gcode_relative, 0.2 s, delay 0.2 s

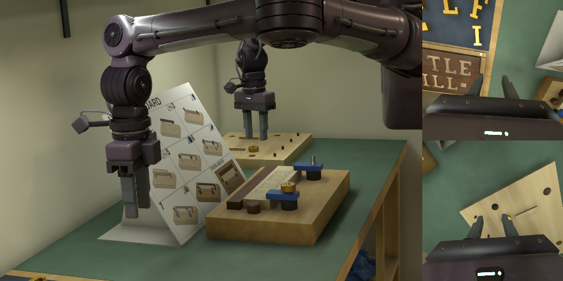R 508 -369 88, 0 0 -100, 90 -45 0, 42. L 516 419 146, 0 0 -100, 0 -100 0, 42. Base. Camera 31 1461 514, 31 -92 -22, -95 -30 -6

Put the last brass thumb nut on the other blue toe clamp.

T1 G91 G1 X4.1 Y-11.6 Z-1.7 A0.0 B0.0 C-0.3 S41.9
